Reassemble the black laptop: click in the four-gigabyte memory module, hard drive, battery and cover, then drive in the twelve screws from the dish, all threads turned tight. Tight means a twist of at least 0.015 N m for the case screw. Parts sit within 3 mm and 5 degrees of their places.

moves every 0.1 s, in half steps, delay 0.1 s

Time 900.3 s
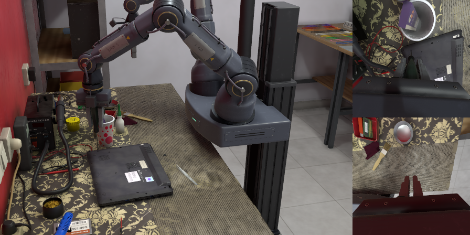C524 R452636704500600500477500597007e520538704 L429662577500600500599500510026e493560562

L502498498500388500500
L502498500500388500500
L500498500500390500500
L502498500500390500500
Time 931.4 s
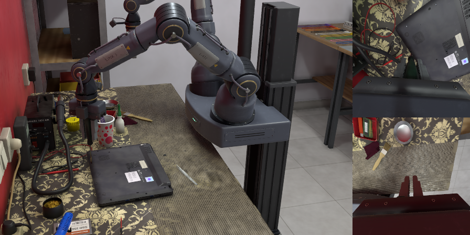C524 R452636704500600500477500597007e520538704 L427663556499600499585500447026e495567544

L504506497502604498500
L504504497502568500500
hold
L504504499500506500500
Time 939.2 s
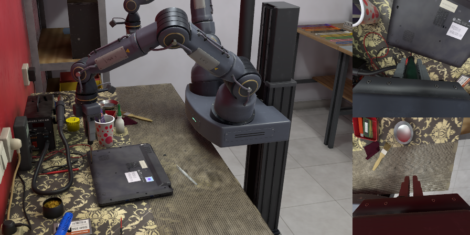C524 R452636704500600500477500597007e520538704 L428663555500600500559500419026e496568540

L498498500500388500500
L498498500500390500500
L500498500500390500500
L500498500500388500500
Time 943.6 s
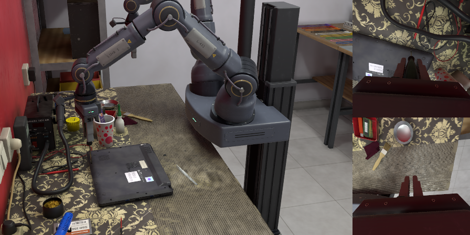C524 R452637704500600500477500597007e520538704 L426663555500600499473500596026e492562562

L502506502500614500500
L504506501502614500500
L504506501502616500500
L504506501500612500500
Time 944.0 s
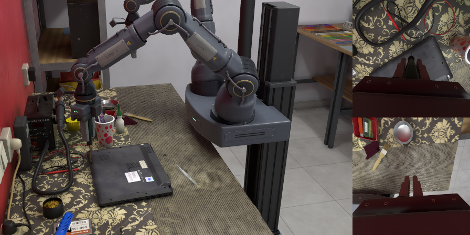C524 R452637704500600500477500597007e520538704 L427663555500600500544500590026e493562558

L504506501500614500500
L504506499502614500500
L506506499502616500500
L506506499500614500500
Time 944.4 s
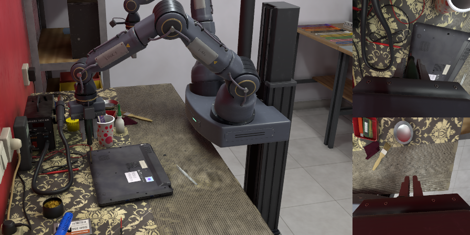C524 R452637704500600500477500597007e520538704 L427663556500600500596500528026e494564551

L506506499500616500500
L506506499500614498500
L506506499500616498500
L506506497502614500500
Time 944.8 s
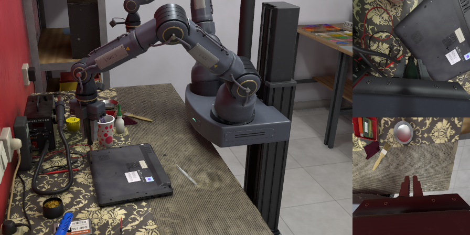C524 R452637704500600500477500597007e520538704 L427663556500600499585500447026e495566545

L506506497502604500500
L504504497500568500500
L504504499500528498500
hold
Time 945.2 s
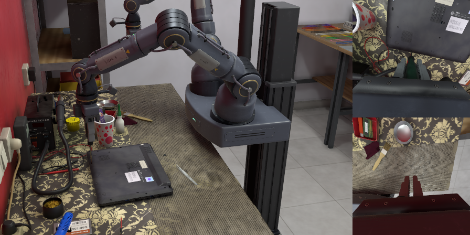C524 R452636704500600500477500597007e520538704 L428663555500600500540500408026e496569540

hold
L504498499
L504494499500494500500
L502492500500456500500
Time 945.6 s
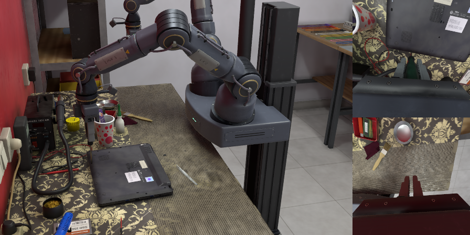C524 R452637704500600500477500597007e520538704 L428663555500600500541500409026e496569540

L500494502500414500500
L498496502500394500500
L500498502500390500500
L500498500500388502500
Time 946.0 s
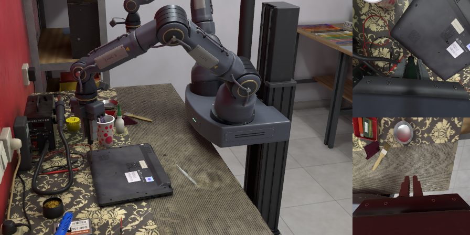C524 R452636704500600500477500597007e520538704 L428663556500600500591500458026e495566545

L500498500500388502500
L500498500500390500500
L498498500500390500500
L500498500500388500500
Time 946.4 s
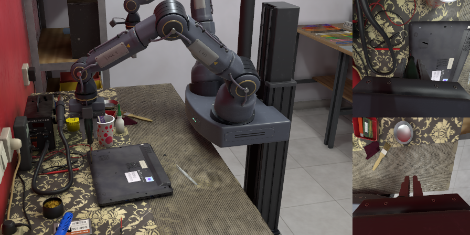C524 R452636704500600500477500597007e520538704 L427663556500600500592500540026e494564550

L500498498500388500500
L500498498500386500500
L500498498500388500500
L502498498500390500500
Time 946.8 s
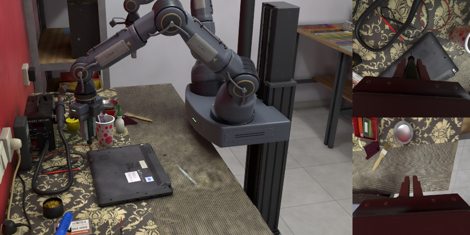C524 R452636704500600500477500597007e520538704 L427663555500600500532500595026e493562557

L502500498500388500500e492496540
L502500498500390500500
L502498498500388500500
L504498497500390500500
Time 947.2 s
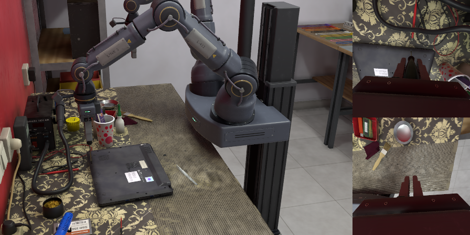C524 R452636704500600500477500597007e520538704 L426663555500600500452500588026e492561565

L506498497500388500500
L506498497500388500500
L504498497500390500500
L504500499500390500500
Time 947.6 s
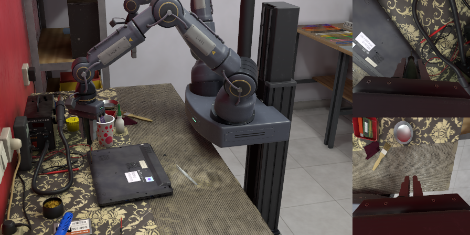C524 R452636704500600500477500597007e520538704 L427663554500600500403500522026e490561572

L504498499498390500500
L504498501498390500500
L504498501500390500500
L504498501500388502500
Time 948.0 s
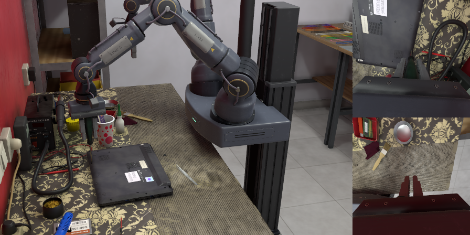C524 R452637704500600500477500597007e520538704 L428663555500600500418500443026e489563580

L504498499500390502500
L504500501500390500500
L502500502500396500500
L502502500500436500500
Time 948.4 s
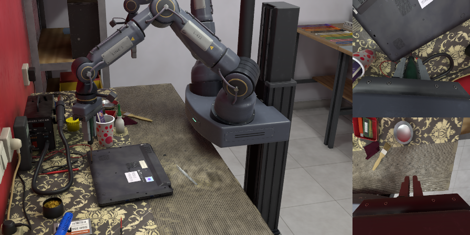C524 R452637704500600500477500597007e520538704 L428663555500600500484500401026e488565588

L502506500500476500500
L504506497
L502504500500508500500
L502504498500546500500
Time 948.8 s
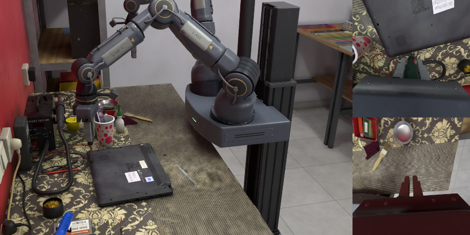C524 R452636704500600500477500597007e520538704 L428663555500600500493500400026e487566588

L502504498500588500500
L501504496500608500500
L501504496500614500500
L501504496502614500500e502494465
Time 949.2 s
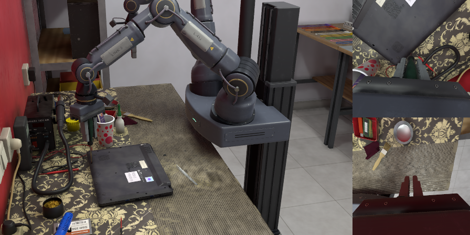C524 R452637704500600500477500597007e520538704 L428663555500600499437500423026e488564584

L500504498502614500500
L500504500500614500500
L500504500500614500500
L500504500502614500500
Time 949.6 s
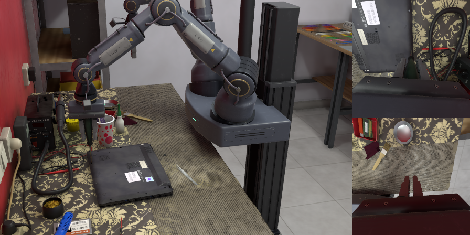C524 R452637704500600500477500597007e520538704 L427663555500600499400500495026e489562576

L500504500502614500500
L500504500502614500500
L500504502502614500500
L502504502502616500500
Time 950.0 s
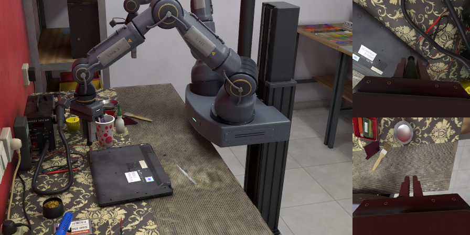C524 R452637704500600500477500597007e520538704 L427663555500600499437501578026e491562566

L502504502502614500500
L503504504502614500500
L502504502500614500500
L504504501500614500500
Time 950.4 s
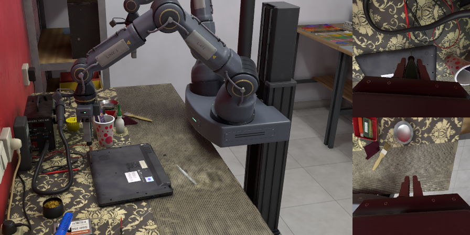C524 R452636704500600500477500597007e520538704 L426663555500600499515501599026e492562559

L504504501502614500500
L504504501502614500500
L504504501500616500500
L506504501500614500500
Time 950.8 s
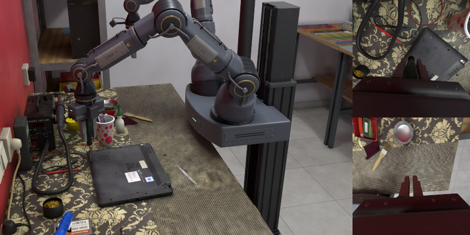C524 R452636704500600500477500597007e520538704 L427663556500600499584501555026e494564552

L506504499500612500500
L506504499502612498500
L506504499500614498500
L506506499500614500500
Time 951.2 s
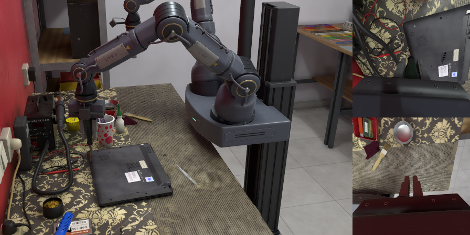C524 R452636704500600500477500597007e520538704 L427664556500600499597500475026e495566546

L506506499502614500500
L504506497502616498500
L504504497500606498500
L504504497500570500500
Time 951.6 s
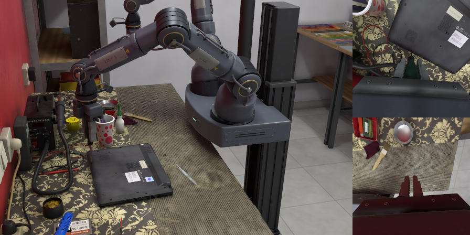C524 R452636704500600500477500597007e520538704 L427664555500600500557500418026e495568541

hold
hold
hold
L504498499
L504494499500494500500
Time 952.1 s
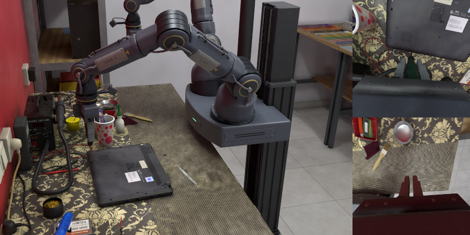C524 R452637704500600500477500597007e520538704 L428664555500600500539500408026e496569539

L502492500500456500500
L500494502500414500500
L500496502500396500500
L500498502500390500500
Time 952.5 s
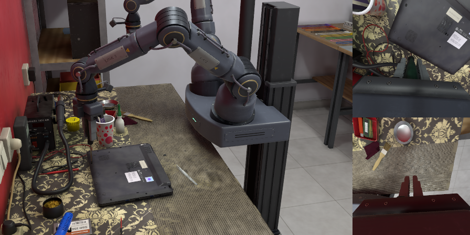C524 R452636704500600500477500597007e520538704 L428663555500600500581500441026e496567543

L498498500500392500500
L498498500500392500500
L500498500500392500500
L500498500498388500500
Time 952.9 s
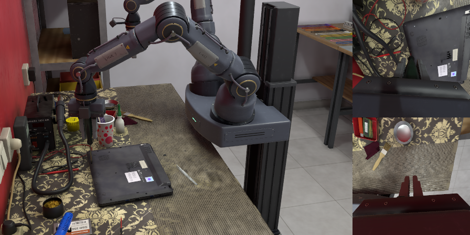C524 R452636704500600500477500597007e520538704 L427663556500600500598500518026e495565548

L500498500498390500500
L500498500500392500500
L500498498500392502500
L500498498500390502500
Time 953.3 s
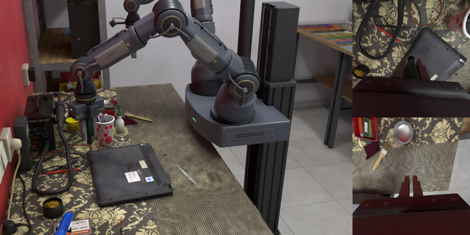C524 R452636704500600500477500597007e520538704 L427663555500600500554500584026e493563555

L502500498500388500500
L502500498500390500500
L502498498500390500500e492496538
L504496497500388500500
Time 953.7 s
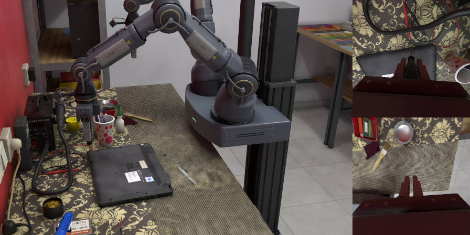C524 R452636704500600500477500597007e520538704 L427663555500600500475500597026e492561562

L504498497500392500500
L504500497500392500500
L504500497500392500500
L504498497500398502500
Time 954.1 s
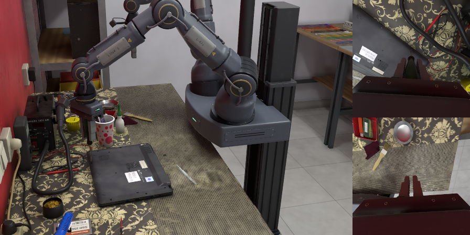C524 R452636704500600500477500597007e520538704 L427663555500600500418500557026e491561567

L504502499500436502500
L502506500500478500500
L502510498
L502510498500508500500
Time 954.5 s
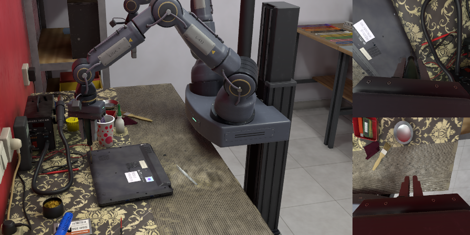C524 R452636704500600500477500597007e520538704 L427664555500600500402500521026e490562571

L502510500500546500500
L502510500500586500500
L502510500500608500500
L502510500500612500500
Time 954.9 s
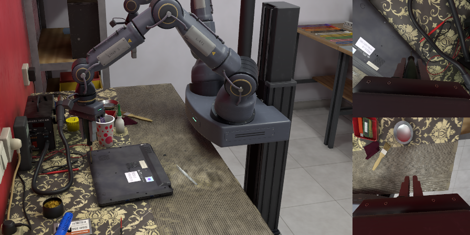C524 R452637704500600500477500597007e519538704 L427664555500600500425500567026e491562567

L502510502500614500500
L502510502502612500500
L502510502502612500500
L502510502502612500500
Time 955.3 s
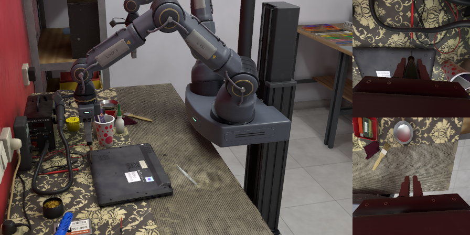C524 R452637704500600500477500597007e519538704 L426664555500600499498501600026e492562560

L504510501502612500500
L504510501502612500500
L506510501502614500500
L506510501502612500500
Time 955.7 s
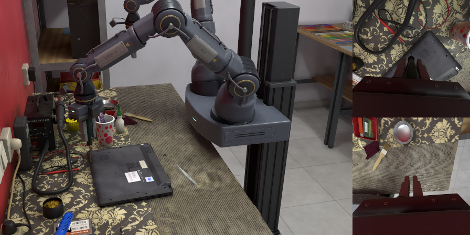C524 R452637704500600500477500597007e520538704 L427664555500600499572500569026e493564553

L506510501502612500500
L506510501502610500500
L506510499502614500500
L508510499500612500500
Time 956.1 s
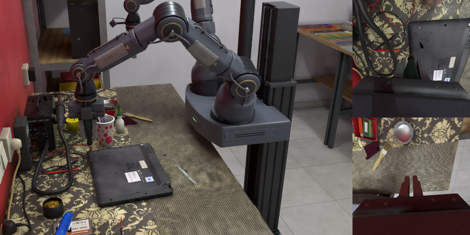C524 R452637704500600500477500597007e520538704 L427664556500600500600500495026e494566546

L506510499500612500500
L506510497500612500500
L506510497502612500500
L506510497502608500500
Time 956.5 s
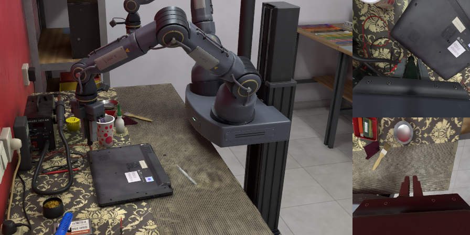C524 R452636704500600500477500597007e520538704 L428664555500600500565500424026e495569540

L504510497500568500500
L504510499500526500500
hold
hold
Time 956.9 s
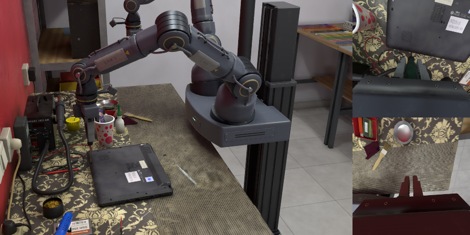C524 R452636704500600500477500597007e520538704 L428664555500600500540500408026e496570539

hold
L504500499
L504488497500498500500
L505474493500472500500
L504466489500440500500
L506474487500414500500
